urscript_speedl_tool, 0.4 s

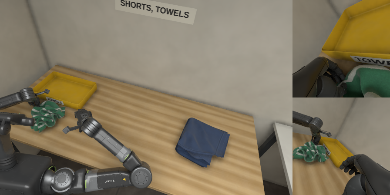R -303 828 639, -32 92 23, -36 -34 87, 69, tips 15 4 125, 21 89 125, 4 89 125, -13 89 122, -27 90 109. L -678 996 907, 0 100 0, 50 0 -86, 8, tips 16 -40 121, 21 -61 124, 4 -65 124, -13 -63 122, -28 -66 109. Base. Camera 1010, 5 69 72, 100 -8 0

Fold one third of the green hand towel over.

speedl(in_tool([0.000, 0.000, 0.000, 0.00, 0.00, 0.00]), a=5) # right
rq_move(71) # right
set_thumb([0.000, 0.000, 0.000]) # right
set_index([0.000, 0.000, 0.000]) # right
set_middle([0.000, 0.000, 0.000]) # right
set_ring([0.000, 0.000, 0.000]) # right
set_little([0.000, 0.000, 0.000]) # right
speedl(in_tool([0.000, 0.000, 0.000, 0.00, 0.00, 0.00]), a=5) # left
rq_move(196) # left
set_thumb([-0.004, 0.030, 0.008]) # left
set_index([0.000, -0.013, 0.004]) # left
set_middle([0.000, -0.002, 0.002]) # left
set_ring([0.000, -0.007, 0.000]) # left
set_little([0.000, -0.007, 0.000]) # left
set_base([0.000, 0.000, 0.000])
